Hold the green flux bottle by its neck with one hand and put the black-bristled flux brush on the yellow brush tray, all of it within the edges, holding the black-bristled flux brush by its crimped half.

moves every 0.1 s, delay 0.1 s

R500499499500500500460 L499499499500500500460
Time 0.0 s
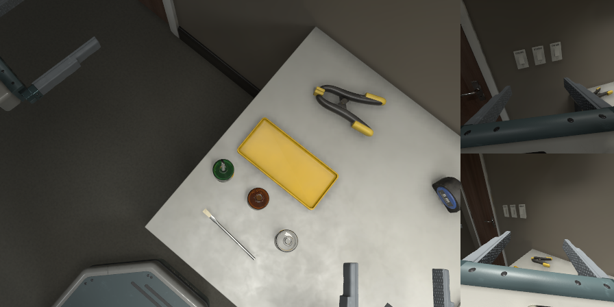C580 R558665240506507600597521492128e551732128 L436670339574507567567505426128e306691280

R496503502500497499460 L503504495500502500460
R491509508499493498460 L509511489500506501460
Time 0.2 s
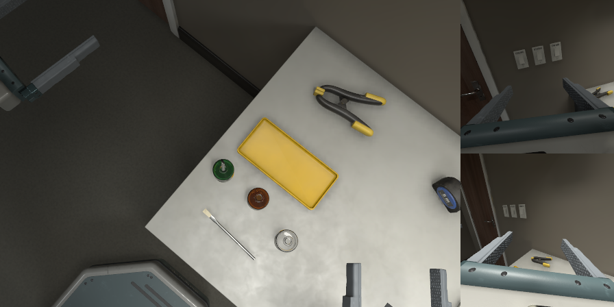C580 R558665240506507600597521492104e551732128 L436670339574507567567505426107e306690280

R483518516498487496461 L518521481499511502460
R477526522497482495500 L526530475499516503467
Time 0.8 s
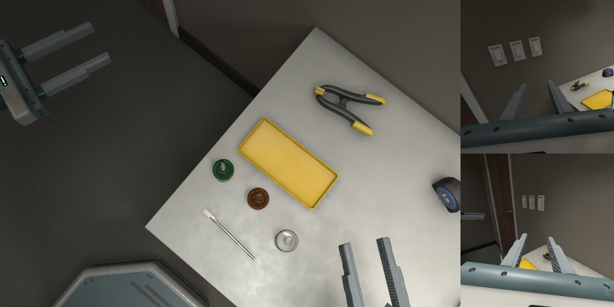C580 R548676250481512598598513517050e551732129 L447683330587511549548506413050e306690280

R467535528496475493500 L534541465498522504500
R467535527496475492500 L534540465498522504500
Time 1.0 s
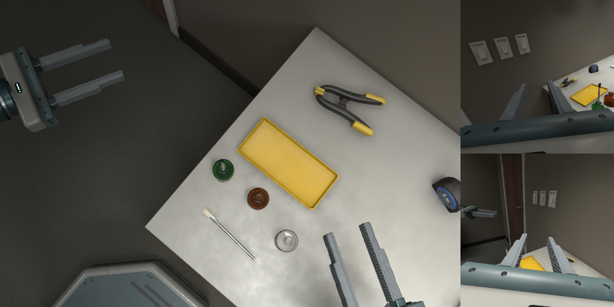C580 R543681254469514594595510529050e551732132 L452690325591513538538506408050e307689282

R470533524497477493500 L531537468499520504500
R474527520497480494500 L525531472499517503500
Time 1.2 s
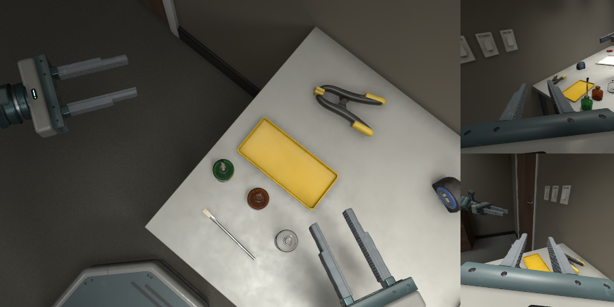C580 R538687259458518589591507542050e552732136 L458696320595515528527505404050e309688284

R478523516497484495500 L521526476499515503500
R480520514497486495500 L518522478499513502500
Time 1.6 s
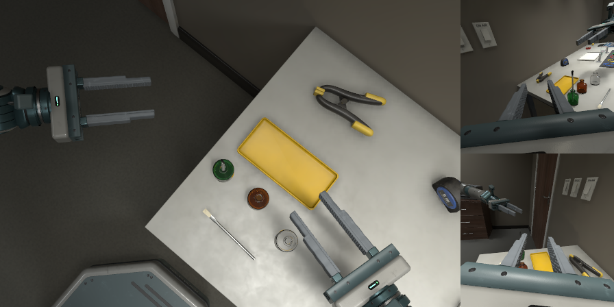C580 R532694264445522580583504556050e552731144 L464704313598517514513505401050e315684290

R485514510498489497500 L514516484500510502500
R486514509498490497500 L514516484500509502500
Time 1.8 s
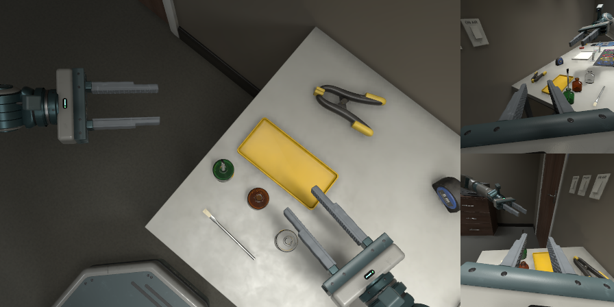C580 R529697266439525575578503562050e552730148 L467707310598518507506504400050e317682293

R485514509498490497500 L514516484500509502500
R484517511498488496500 L517520481499511502500
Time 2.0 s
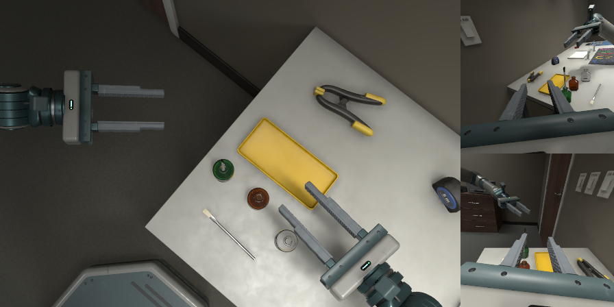C580 R527699268436526572575502566050e552729151 L469710308598519502501505400050e320679296

R481520513498486495500 L519522479499512503500
R479522515498484495500 L522525476499514503500
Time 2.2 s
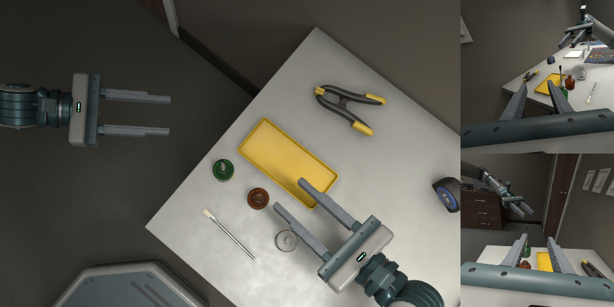C580 R524702270432528567571502571050e551729154 L472713306598519497496504400050e323676299

R474526517497481494500 L526530472499516504500
R471530519497479493500e490488548 L530533468499519504500
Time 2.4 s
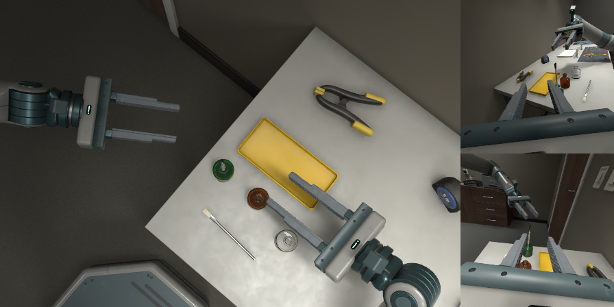C580 R521706272427531561564501577050e551728159 L475716302597521489489503401050e329673303

R468532521496477493500 L533536466499521504500e565490527
R468532520496477493500 L533535466499521504500e568493524
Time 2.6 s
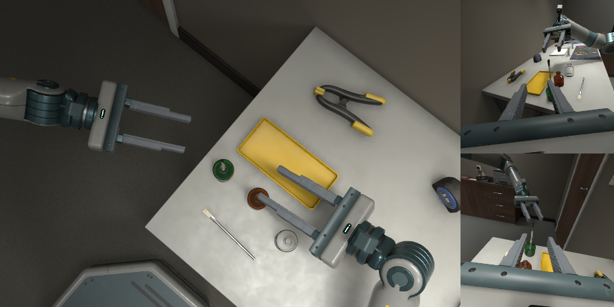C580 R516710275422534552555500583050e550726165 L480721298595522480479502402050e336671307

R471528517497480493500 L529531470499518504500
R477521513498484494500 L522523476500514503500
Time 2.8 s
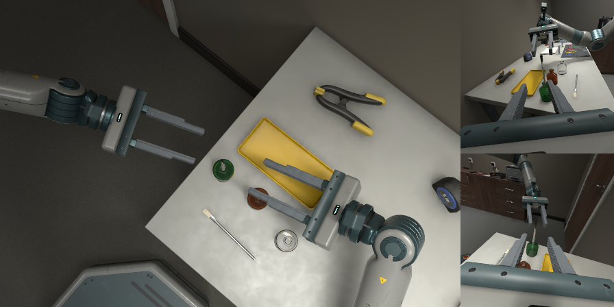C580 R512716279417538541544500590050e548724173 L486727293592524469468501405050e346669311

R485513507499490496500 L514514484500509502500
hold
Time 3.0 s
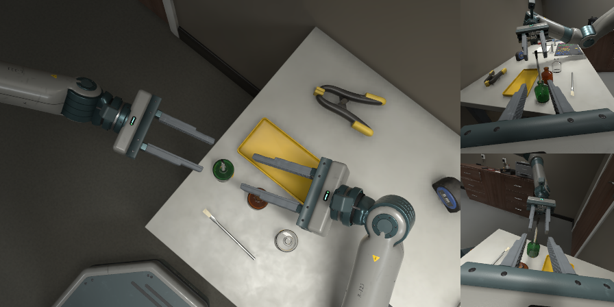C580 R508719281415541533536500593050e546722180 L489731290589525462461500408050e355669313

hold
hold
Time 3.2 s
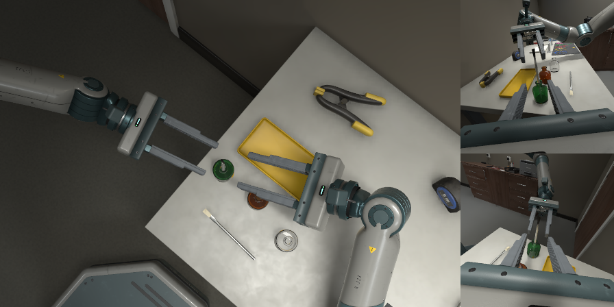C580 R507720281414542531534500594050e545720183 L490732289588525460458500409050e358669314

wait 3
L500499498
R501498498 L500498497
hold
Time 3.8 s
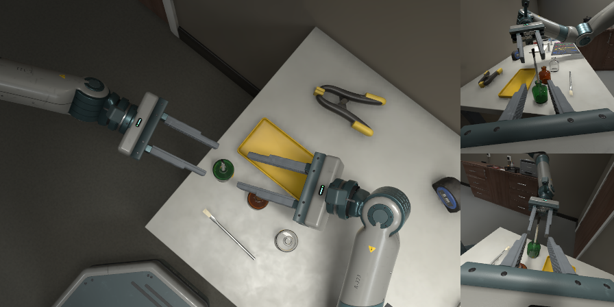C580 R507720282415542531534500594050e545720183 L490732288588525460458500409050e359669314

L500498498
hold
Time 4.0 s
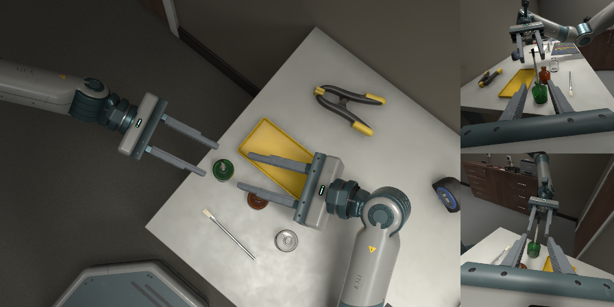C580 R507720281415542531534500594050e545720183 L490732288588525460458500409050e359669314

hold
L507499495
L514499491500500501500
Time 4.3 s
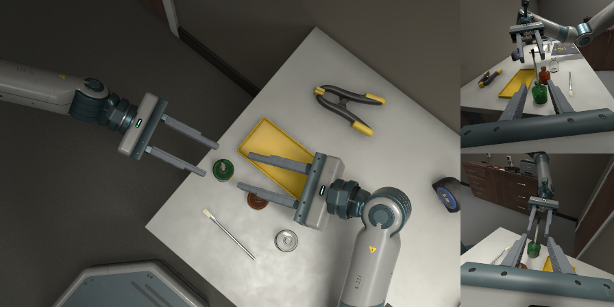C580 R507720281415542531534500594050e545720183 L490732288588525460458500409050e359669314

L520500487
L522502487
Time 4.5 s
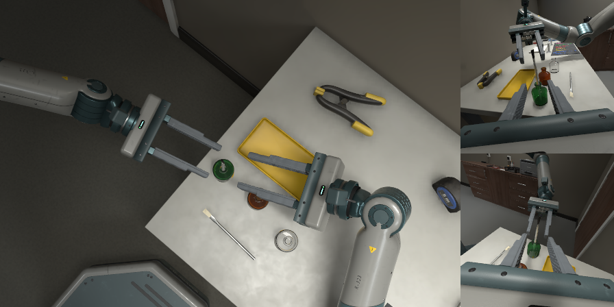C580 R507720281415542531534500594050e545720183 L492732287588526460458500409050e360669314

L520502488
L515503491
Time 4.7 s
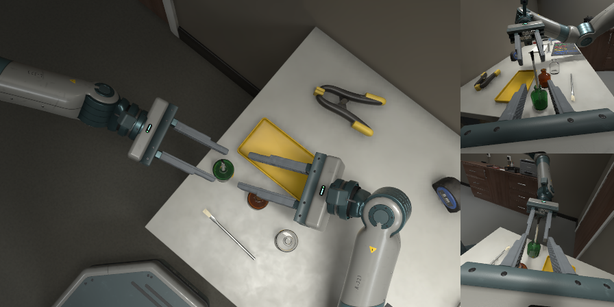C580 R507720281415542531534500594050e545720183 L496732285588526460458500409050e363670315

L510502494
L506501496501500500500
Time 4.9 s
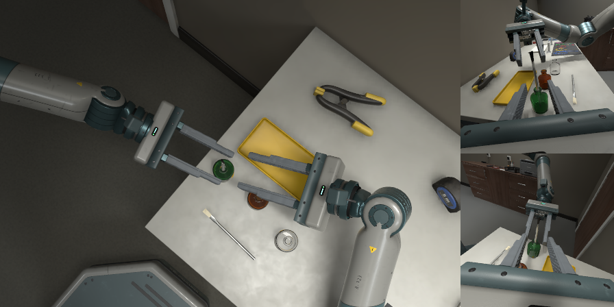C580 R507720281415542531534500594050e545720183 L498733284588526460458499409050e365672315

hold
hold
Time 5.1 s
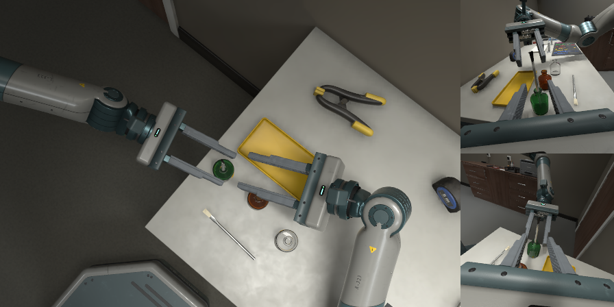C580 R507720281415542531534500594050e545720183 L499733284588526460458500409050e366673315

hold
L500499499500500500460
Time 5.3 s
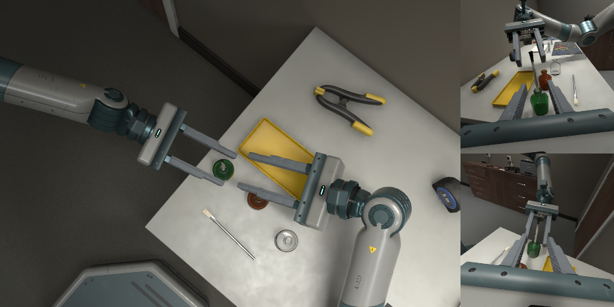C580 R507720281415542531534500594050e545720183 L499733283588526460458500409050e366673315

L500499499500500500460
L500499499500500500462
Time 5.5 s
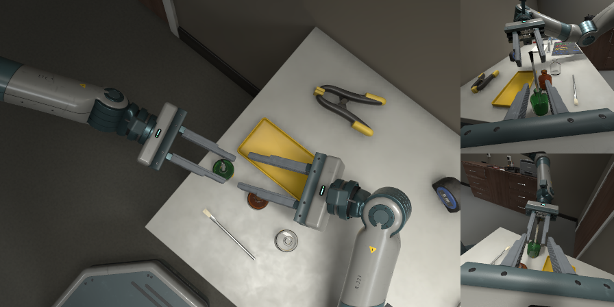C580 R507720281415542531534500594050e545720183 L499733283588526460458500409023e366673315

hold
hold
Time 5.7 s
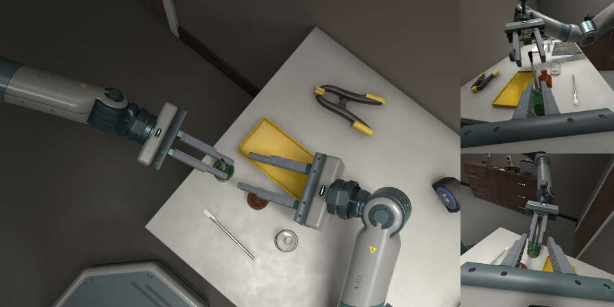C580 R507720281415542531534500594050e545720183 L499733283588526460458500409019e367673315

hold
R490500502500500500476
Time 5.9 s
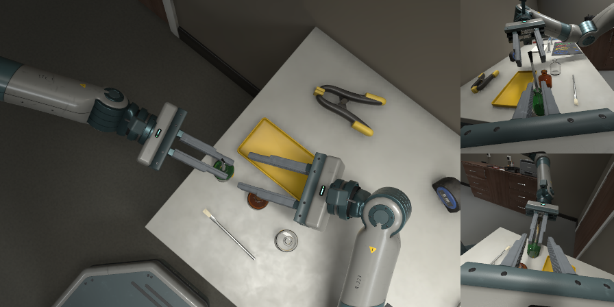C580 R507720281415542531534500594050e545720183 L499733283588526460458500409019e367673315

R481501505
R472504507
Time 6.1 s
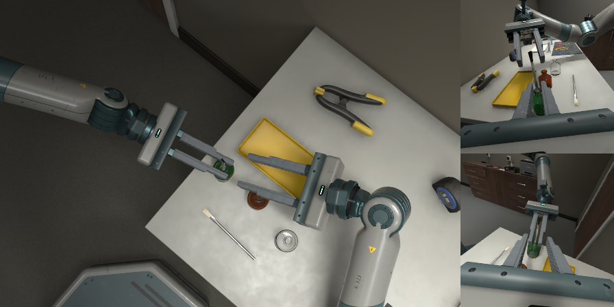C580 R506720282415542531534500594029e545720183 L500733283588526460458500409019e367673315

R471506508499500500500
R475507507
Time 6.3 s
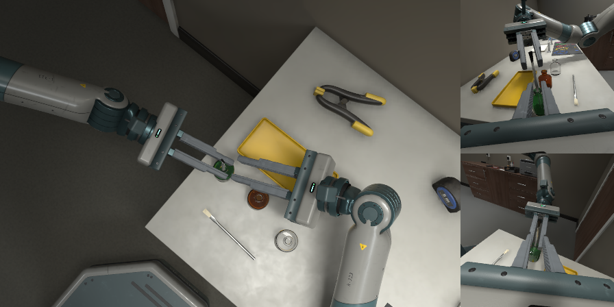C580 R502721283415542531534500594026e544721184 L499733283588526460458500409019e367673315

R482505505
R489504503
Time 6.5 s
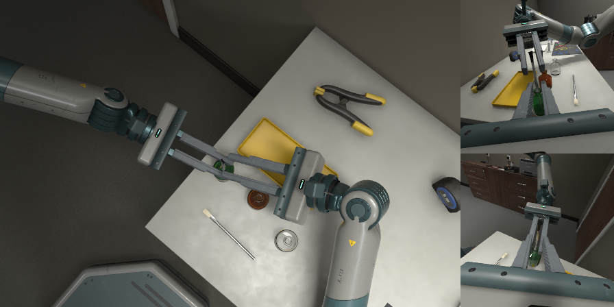C580 R498722284415542530534500594026e542722185 L499733283588526460458500409019e367673315

R493502501
hold
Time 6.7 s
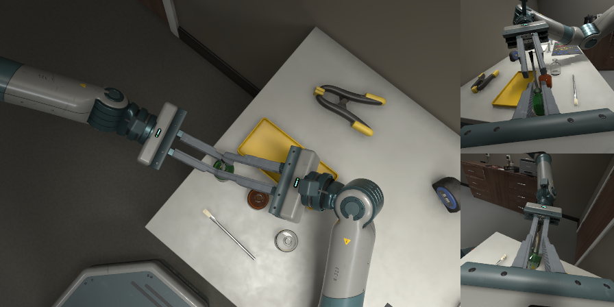C580 R496723285415542530534501594026e541723185 L499733283588526460458500409019e367673315

hold
hold
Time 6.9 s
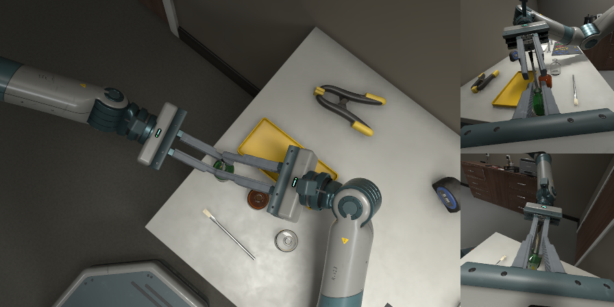C580 R495723285415542530534501594026e541723185 L499733283588526460458500409019e367673315

R500499499500500500474
hold
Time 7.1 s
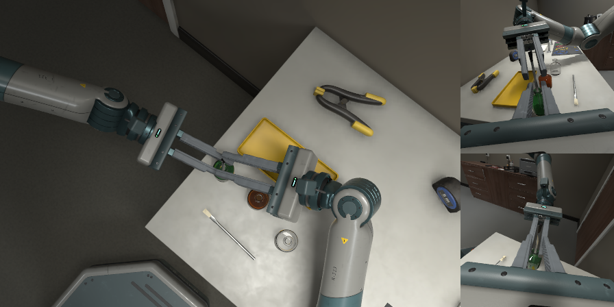C580 R495723285415542530534501594026e540723185 L499733283588526460458500409019e367673315

hold
hold
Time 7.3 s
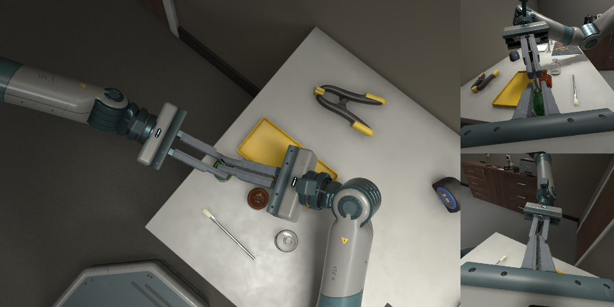C580 R495723285415542530534501594005e540723186 L499733283588526460458500409019e367673315

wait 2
R500493498
R500486498
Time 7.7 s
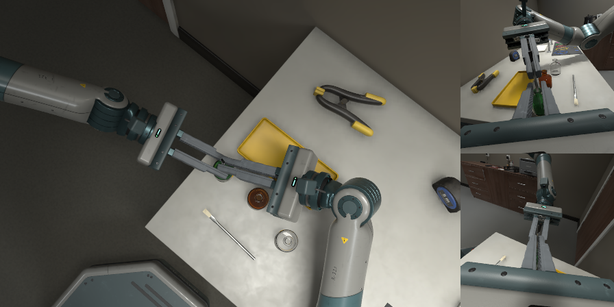C580 R495723285415542530534501594005e540723186 L499733283588526460458500409019e367673315

R500473498
R500462498
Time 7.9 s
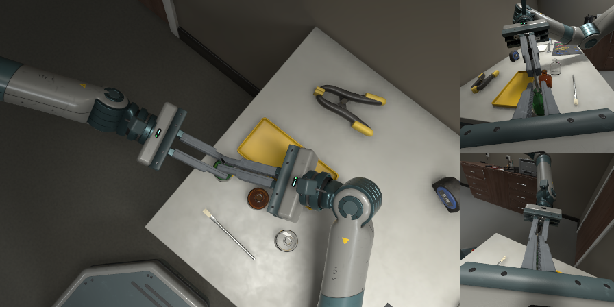C580 R495721285415542530534501594005e541723186 L499733283588526460458500409019e367673315

R500452499
R500446499500500499500
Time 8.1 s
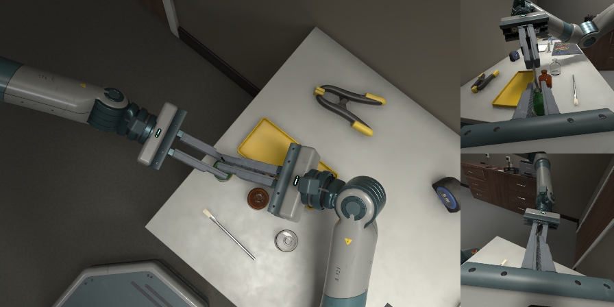C580 R495715285415543530534501594005e542721187 L499733283588526460458500409019e367673315

R501448499499501496500e510472516
R503453499498502492500
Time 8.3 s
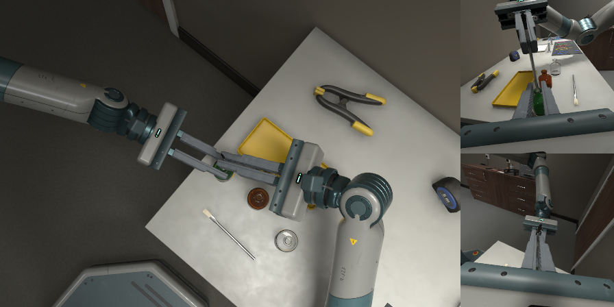C580 R495707285415543530534501594005e544717188 L499733283588526460458500409019e367673315

R506464499496503487500
R509475501495504482500
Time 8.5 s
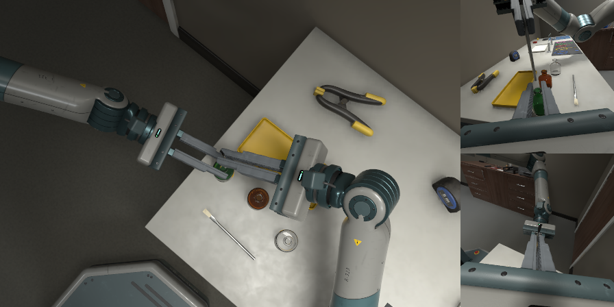C580 R496700285417547531535500594005e545713191 L499733283588526460458500409019e367673315

R513486501493505478500
R516493502493506476500
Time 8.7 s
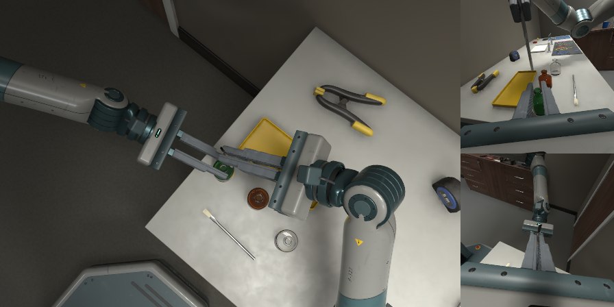C580 R497697286423555531537500593005e548707193 L499733283588526460458500409019e367673315

R519497503492506476500
R522500504493506476500
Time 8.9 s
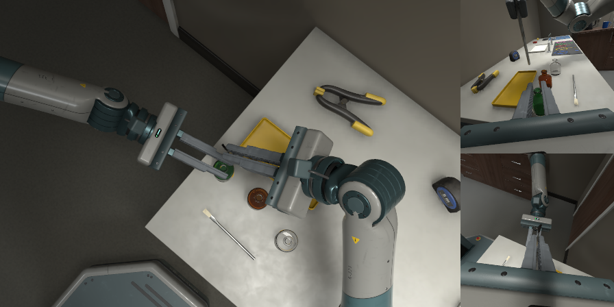C580 R499696286431566531539498592005e550701195 L499733283588526460458500409019e367673315

R524505504492506476500
R525510505493506476500
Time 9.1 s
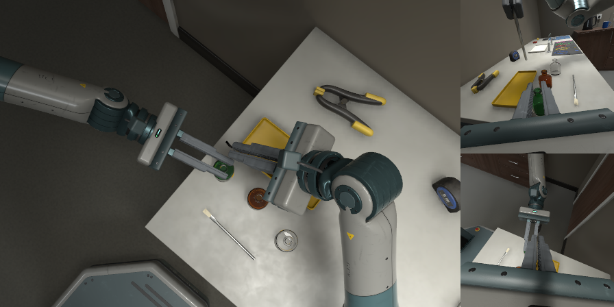C580 R502696287439573530541497591005e551694197 L499733283588526460458500409019e367673315

R526517505492506475500e503467510
R526523505493506475500e504468508
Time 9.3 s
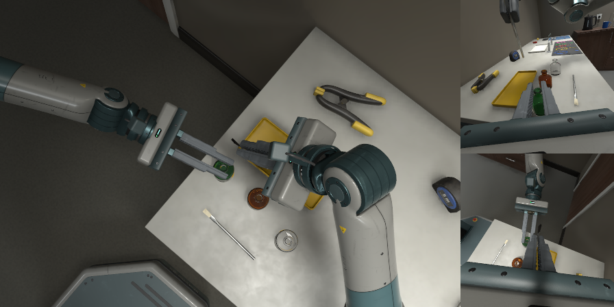C580 R506698288452583528544495590005e552689198 L499733283588526460458500409019e367673315

R527530505492506475500e501474508
R527535504493506476500e498482509
